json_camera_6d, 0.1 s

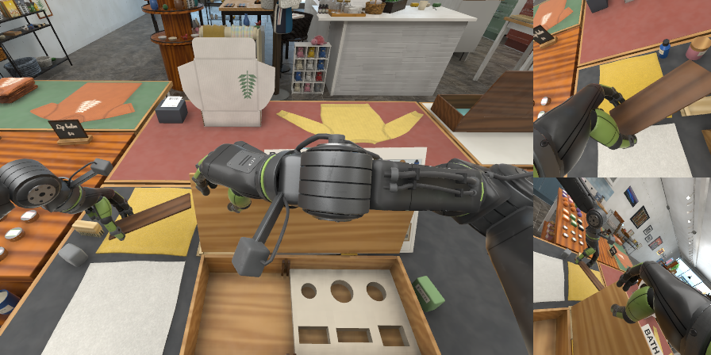R -76 31 406, -26 42 87, -77 -63 7, 34, tips 15 22 124, 24 71 125, 6 71 125, -10 40 66, -22 39 59. L -348 114 597, 31 80 51, 29 43 -85, 64, tips 15 -7 125, 24 -87 126, 7 -87 125, -10 -43 56, -22 -42 51. Base. Head 0 43. Camera 640, 0 -73 -68
{"right": {"position": [-0.076, 0.031, 0.406], "rotation": [-0.576, 0.653, -0.492, -0.774, -0.629, 0.071], "gripper": 0.034, "thumb": [0.015, 0.022, 0.124], "index": [0.024, 0.071, 0.125], "middle": [0.006, 0.071, 0.125], "ring": [-0.010, 0.040, 0.066], "little": [-0.022, 0.039, 0.059]}, "left": {"position": [-0.348, 0.114, 0.597], "rotation": [0.904, -0.415, 0.098, 0.292, 0.434, -0.852], "gripper": 0.064, "thumb": [0.015, -0.007, 0.125], "index": [0.024, -0.087, 0.126], "middle": [0.007, -0.087, 0.125], "ring": [-0.010, -0.043, 0.056], "little": [-0.022, -0.042, 0.051]}, "base": [0.000, 0.000, 0.000], "head": [0.000, 0.750]}

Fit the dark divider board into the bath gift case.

{"right": {"position": [-0.107, 0.036, 0.419], "rotation": [-0.578, 0.668, -0.468, -0.751, -0.660, -0.015], "gripper": 0.034, "thumb": [0.015, 0.022, 0.125], "index": [0.024, 0.071, 0.126], "middle": [0.007, 0.072, 0.125], "ring": [-0.010, 0.041, 0.066], "little": [-0.022, 0.038, 0.060]}, "left": {"position": [-0.340, 0.111, 0.580], "rotation": [0.841, -0.520, 0.151, 0.361, 0.331, -0.872], "gripper": 0.050, "thumb": [0.017, -0.033, 0.122], "index": [0.023, -0.074, 0.125], "middle": [0.006, -0.073, 0.123], "ring": [-0.010, -0.044, 0.056], "little": [-0.021, -0.041, 0.051]}, "base": [0.000, 0.000, 0.000], "head": [0.000, 0.749]}
